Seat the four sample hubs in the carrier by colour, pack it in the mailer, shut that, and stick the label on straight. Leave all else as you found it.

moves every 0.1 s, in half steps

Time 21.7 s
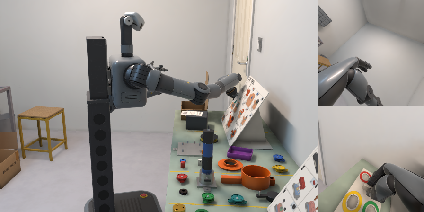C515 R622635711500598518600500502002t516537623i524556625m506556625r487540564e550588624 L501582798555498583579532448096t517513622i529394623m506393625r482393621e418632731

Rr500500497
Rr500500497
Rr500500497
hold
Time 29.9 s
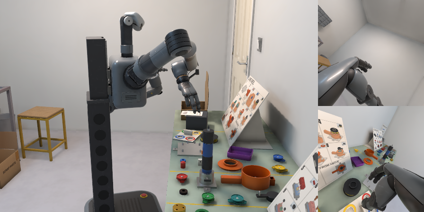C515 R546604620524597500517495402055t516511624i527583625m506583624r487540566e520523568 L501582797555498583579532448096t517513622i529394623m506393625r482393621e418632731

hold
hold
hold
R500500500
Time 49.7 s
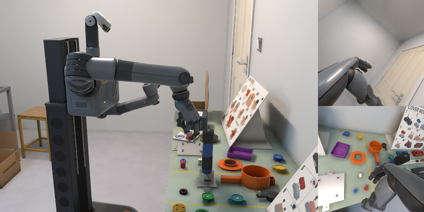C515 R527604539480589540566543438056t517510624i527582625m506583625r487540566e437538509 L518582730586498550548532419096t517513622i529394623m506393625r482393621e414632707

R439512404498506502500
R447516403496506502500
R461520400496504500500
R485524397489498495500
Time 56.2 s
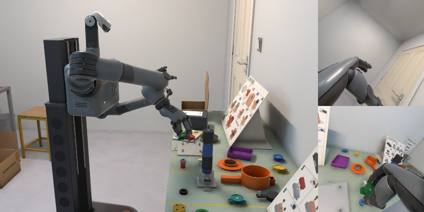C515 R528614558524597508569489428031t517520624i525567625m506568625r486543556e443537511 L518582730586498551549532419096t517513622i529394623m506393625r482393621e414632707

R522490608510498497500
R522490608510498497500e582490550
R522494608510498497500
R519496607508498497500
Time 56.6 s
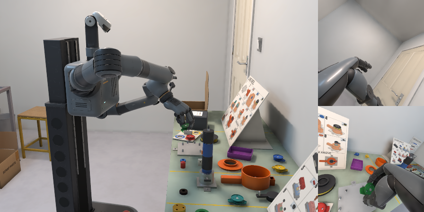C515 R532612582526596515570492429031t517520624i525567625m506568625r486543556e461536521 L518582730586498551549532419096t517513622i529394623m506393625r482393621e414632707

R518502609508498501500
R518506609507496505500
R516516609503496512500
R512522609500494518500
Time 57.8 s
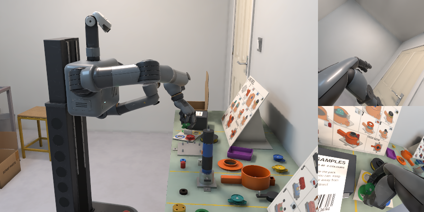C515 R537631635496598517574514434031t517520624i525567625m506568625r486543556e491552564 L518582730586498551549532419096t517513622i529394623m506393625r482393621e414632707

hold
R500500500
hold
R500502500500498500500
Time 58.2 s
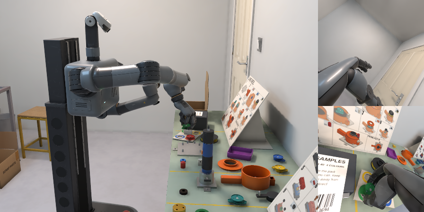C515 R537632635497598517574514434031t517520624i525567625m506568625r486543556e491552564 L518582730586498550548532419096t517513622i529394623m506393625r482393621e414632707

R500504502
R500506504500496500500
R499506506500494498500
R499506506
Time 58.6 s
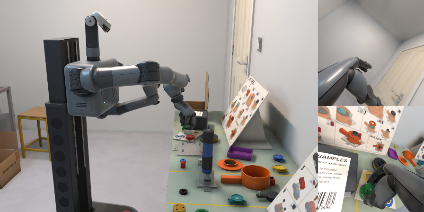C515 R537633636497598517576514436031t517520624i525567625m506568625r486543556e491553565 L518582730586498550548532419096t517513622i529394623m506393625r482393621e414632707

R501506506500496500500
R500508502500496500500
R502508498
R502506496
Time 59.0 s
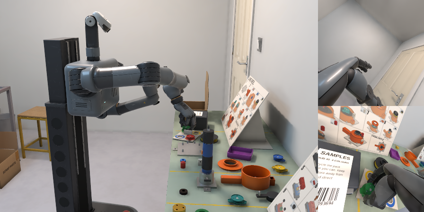C515 R537635637496598517577513438031t517520624i525567625m506568625r486543556e492554565 L518582730586498550548532419096t517513622i529394623m506393625r482393621e414632707

R502504496
R502506496
R501506494
R500504498494500499500
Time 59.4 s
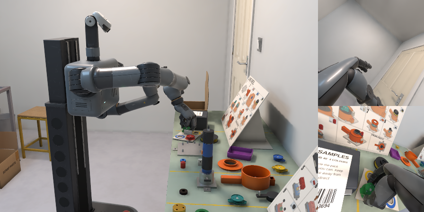C515 R538636636497598517577513438031t517520624i525567625m506568625r486543556e492554564 L518582730586498550548532419096t517513622i529394623m506393625r482393621e414632707

R498502504483500496500
R497504508477500494500
R497504508477500494500
R499504506483500496500
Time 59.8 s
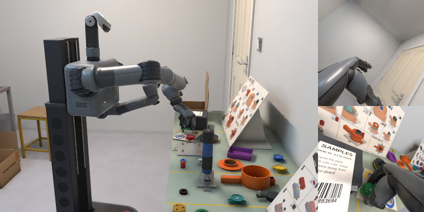C515 R538637636500600503577502437031t517520624i525567625m506568625r486543556e492553573 L518582730586498551549532419096t517513622i529394623m506393625r482393621e414632707

hold
R500502500
hold
R498500502
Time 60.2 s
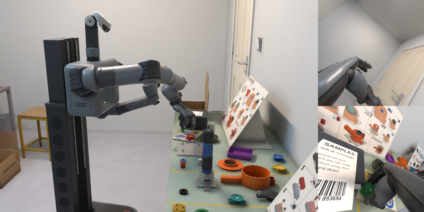C515 R538637637501600500577499437031t517520624i525567625m506568625r486543556e492553575 L518582730586498551549532419096t517513622i529394623m506393625r482393621e414632707

hold
hold
hold
R500498500
R500494500
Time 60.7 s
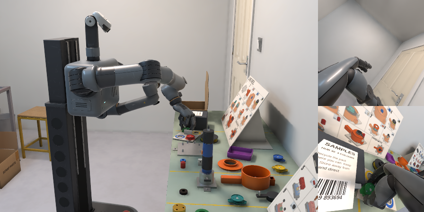C515 R537637637501600500578499437031t517520624i525567625m506568625r486543556e492553575 L518582730586498550548532419096t517513622i529394623m506393625r482393621e414632707

R500490500
R500488500
R500490498504500502500
R502496496514502502500
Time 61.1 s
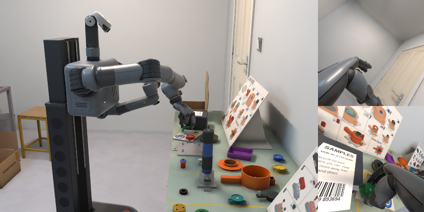C515 R537635637500600502577501437031t517520624i525567625m506568625r486543556e492552574 L518582730586498551548532419096t517513622i529394623m506393625r482393621e414632707

R502500496521502506500
R501502494523502508500
R502504496519502504500
R500506496
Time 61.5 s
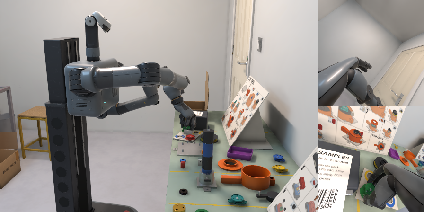C515 R538636636497599517576513437031t517520624i525567625m506568625r486543556e492554566 L518582730586498550548532419096t517513622i529394623m506393625r482393621e414632707

R500506498
R502506496
R501506494
R501506494
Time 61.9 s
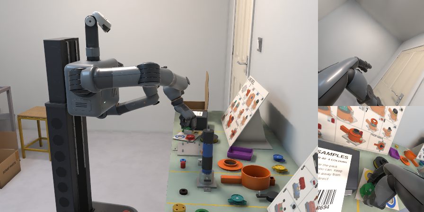C515 R538636636497599517576513437031t517519624i525566625m506567624r486543556e492554565 L518582730586498550549532419096t517513622i529394623m506393625r482393621e414632707

R500506496494500501500
R500508500484500498500
R498508504477500494500
R497508508477500494500i500494498m500492498
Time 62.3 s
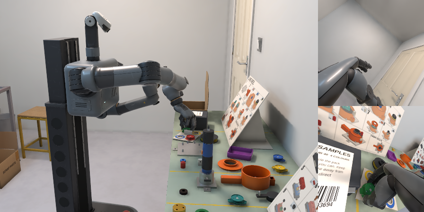C515 R538637636500600505576504436031t517519624i525566625m506567624r486543556e492554570 L518582730586498551549532419096t517513622i529394623m506393625r482393621e414632707

R499508506484500498500
R498508504
hold
R502500500
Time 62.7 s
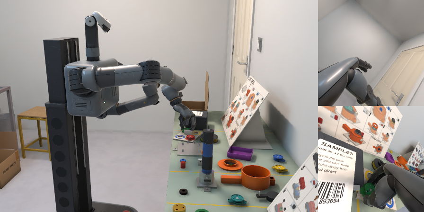C515 R538637636501600500576500435031t517519624i525566624m506567624r486543556e492554575 L518582730586498550549532419096t517513622i529394623m506393625r482393621e414632707

hold
hold
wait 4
R498500500
hold
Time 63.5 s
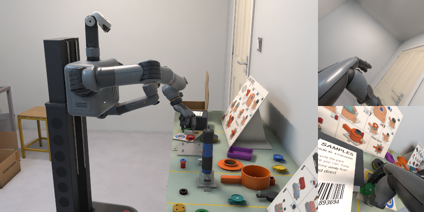C515 R538637636500600500576500436031t517519624i525566624m506568625r486543556e492554575 L518582730586498550548532419096t517513622i529394623m506393625r482393621e414632707

R498500500
R498500500
R496500500
hold
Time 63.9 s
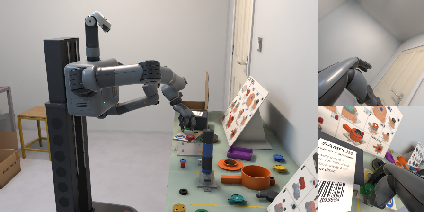C515 R537637636500600500576500436031t517519624i525566624m506568625r486543556e492553575 L518582730586498551548532419096t517513622i529394623m506393625r482393621e414632707

R500500500t501513498i500495499m500493498
Rt500504499i500498499m500498499
Rt500499500i500501500m500501500
Rt500499500i500501500m500501500
Rt500499500i500502500m500502500
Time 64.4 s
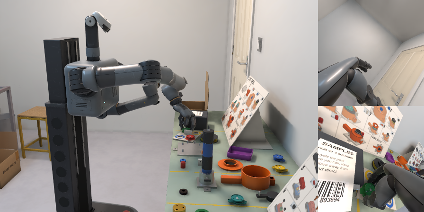C515 R537637636500600500576500436034t517517624i525568624m506569625r486543556e492553575 L518582730586498551548532419096t517513622i529394623m506393625r482393621e414632707

Rt500498500i500503500m500503500
Rt500495500i501508500m500508500r500499502
Rt500494500i501510500m500511500r500499505
Rt500498500m500511500r500497506
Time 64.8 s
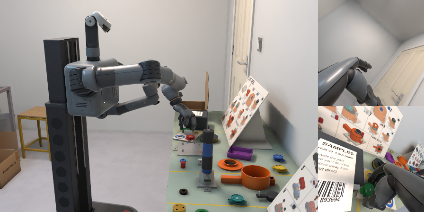C515 R537637636500600500576500436046t516513624i526575624m506576625r487542559e492553575 L518582730586498551548532419096t517513622i529394623m506393625r482393621e414632707

Rt500501499m500508499r500498506
Rt500502500r500499505
Rm500499500r500500504
Rm500496500
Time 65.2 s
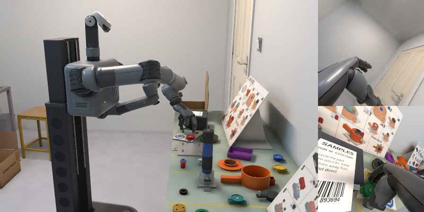C515 R537637636500600500576500436051t517514624i526579624m506583624r487540566e492553575 L518582730586498551548532419096t517513622i529394623m506393625r482393621e414632707

Rm500496501
hold
R500498498t500497499i500504500m500503500
R500480498t500496500m500504500
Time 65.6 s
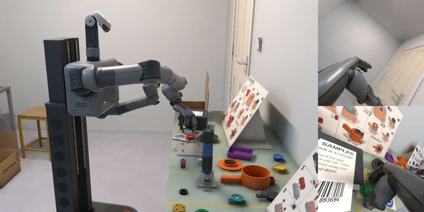C515 R537637636500600500576500436052t516513623i527581624m506581624r487540567e492553575 L518582730586498550548532419096t517513622i529394623m506393625r482393621e414632707

R499458494500502498500m500503500
R493450473501508492500
R484452447501516488500
R476462422502522482500
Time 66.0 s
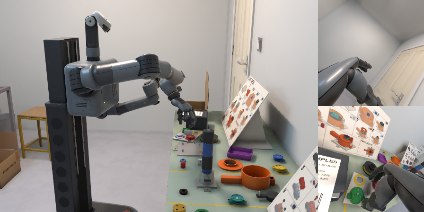C515 R535627628507600500571495430056t516510624i527583624m506583625r487540567e491547569 L518582730586498550548532419096t517513622i529394623m506393625r482393621e414632707

R472470406502526480500
R473474400502528478500
R475474400500528478500
R477476400500528482500
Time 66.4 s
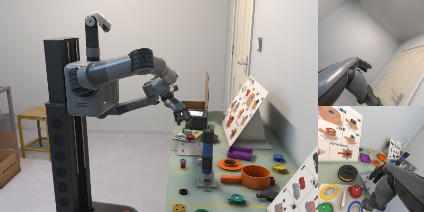C515 R530621607523597499554486417056t516510624i527583624m506583625r487540567e486540554 L518582730586498550548532419096t517513622i529394623m506393625r482393621e414632707

R483476399501528486500
R487476397503528492500
R491476398503528494500
R493476396502528496500
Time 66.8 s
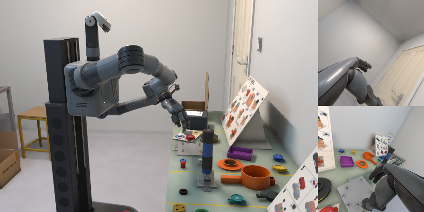C515 R528616588529596497537486408056t516510624i527583624m506583625r487540567e477536539 L518582730586498550548532419096t517513622i529394623m506393625r482393621e414632707

R493476398502528496500
R493476400502528496500
R493474400502526496500
R488464403504524498500
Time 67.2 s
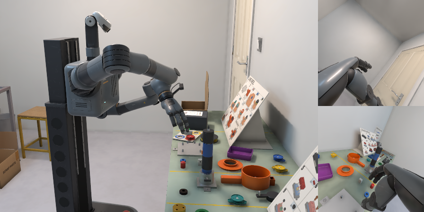C515 R526610563531595492516487402056t516510624i527583624m506583625r487540567e465534526 L518582730586498550548532419096t517513622i529394623m506393625r482393621e414632707

R481456414504520500500
R477458434502514502500
R479468456502508502500
R489482477
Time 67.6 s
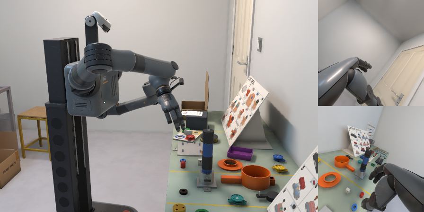C515 R522602551530595492507490401056t516510624i527583624m506583625r487540567e451532517 L518582730586498550548532419096t517513622i529394623m506393625r482393621e414632707

R497494494
hold
hold
B501500501
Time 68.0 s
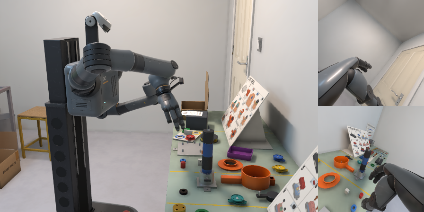C515 R522602551530595492507489401056t516510624i527583624m506583625r487540567e450532517 L518582730586498551549532419096t517513622i529394623m506393625r482393621e414632707

B508500506
B522500517
B538501530
R512506501 L510506501 B550502540
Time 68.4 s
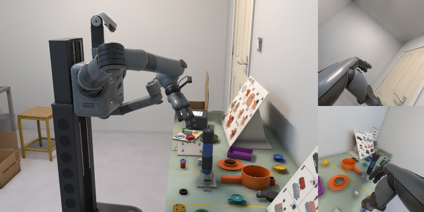C515 R537601555531595494513489401056t516510624i527583624m506583625r487540567e464532517 L522582734583497556553532422096t517513622i529394623m506393625r482393621e419632705

B556502544
B556502542
B550502538
B541501531
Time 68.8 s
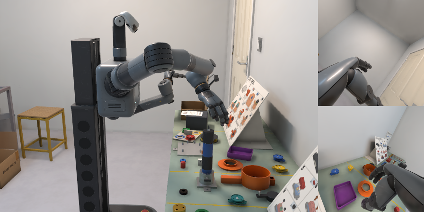C515 R569602568531595498525489404056t516510624i527583624m506583625r487540567e501532521 L533583743576498565563532429096t517513622i529394623m506393625r482393621e433632702

L496498500 B527501520
B512500508
R492496497 L494496497
hold
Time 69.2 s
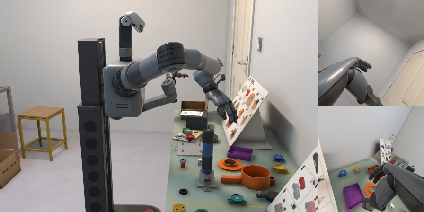C515 R576602571531595498528489404056t516510624i527583624m506583625r487540567e513532523 L535583745574498567564532431096t517513622i529394623m506393625r482393621e437632701

hold
hold
L504502502
R500498500
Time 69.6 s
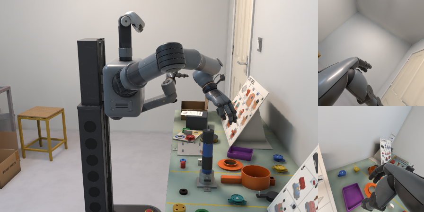C515 R575602570531595498527489404056t516510624i527583624m506583625r487540567e512532523 L535583745574498567564532430096t517513622i529394623m506393625r482393621e437632701

hold
hold
hold
R518502482502502500500
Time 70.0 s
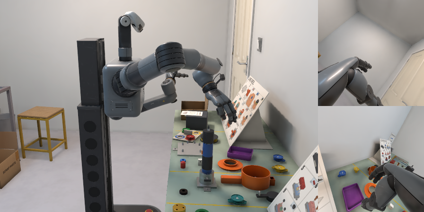C515 R576602570531595498527489404056t516510624i527583624m506583625r487540567e512532523 L535582745574498567564532430096t517513622i529394623m506393625r482393621e437632701

R538504464504504502500
R556508444506506503500
R569510432508508503500
R577514431508510503500
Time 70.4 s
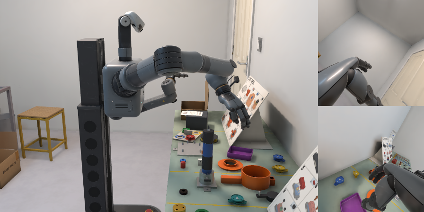C515 R588603558529596502522495403056t516510624i527583624m506583625r487540567e510534520 L534582745574498567564532430096t517513622i529394623m506393625r482393621e437632701

R580522437509510505500
R583534447511510511500
R583546453512512517500
R577552450506510521500
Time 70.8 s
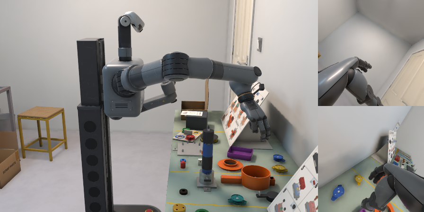C515 R606611546519598507514504401056t516510624i527583624m506583625r487540567e517540523 L534582745574498567564532430096t517513622i529394623m506393625r482393621e437632701

R570552440498506522500
R561550433492504523500
R551548432490504523500
R535546452492502517500
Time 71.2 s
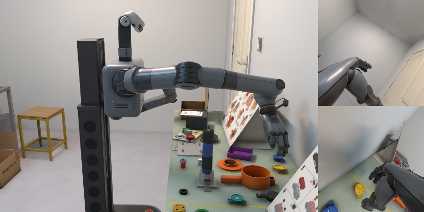C515 R617622532502600502510502400056t516510624i527583624m506583625r487540567e529549533 L534582745574498567564532430096t517513622i529394623m506393625r482393621e437632701

R520542476495500509500
R507526491496500502500
hold
hold
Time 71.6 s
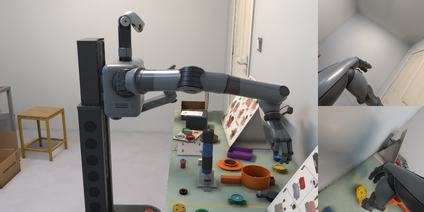C515 R619626530500600500510500400056t516510624i527583624m506583625r487540567e532554536 L534582745574498567564532430096t517513622i529394623m506393625r482393621e437632701

R500500502
R500504502
R504518502
R506532501500498500500
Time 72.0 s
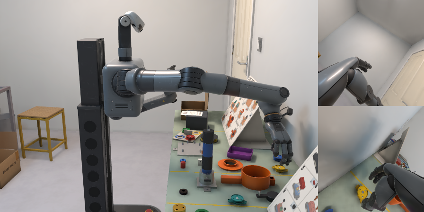C515 R619629530500600500510500401056t516510624i527583624m506583625r487540567e533555537 L534582745574498567564532430096t517513622i529394623m506393625r482393621e437632701

R506540501
R504542502500498500500
R502532500
R500522500
